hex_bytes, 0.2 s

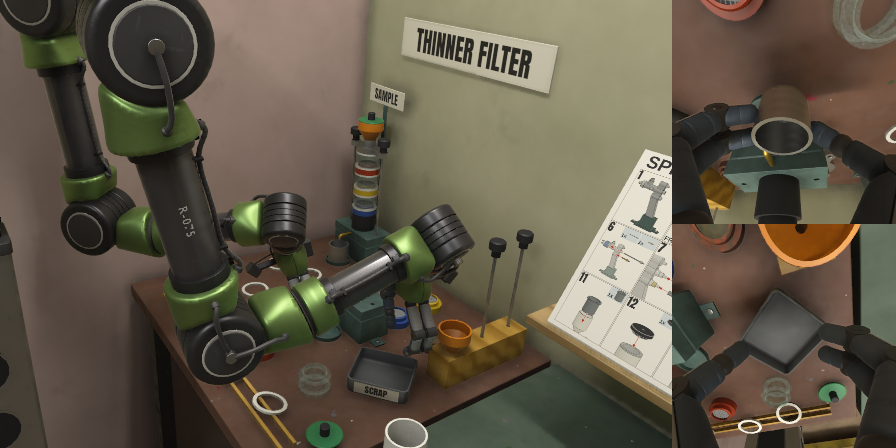R 146 602 863, 0 100 0, 40 0 -92, 62, tips 0 -40 139, 12 39 139, -12 39 139. L -28 632 1000, 25 97 9, -29 -1 96, 41, tips 0 29 129, 12 -29 130, -12 -29 130. Base. Camera 695, 2 42 91, 100 -5 0

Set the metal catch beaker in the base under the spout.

8038048038008008008268008008008008008008008008007EF76187080A80183AC9E800800800800800800800800800800800800
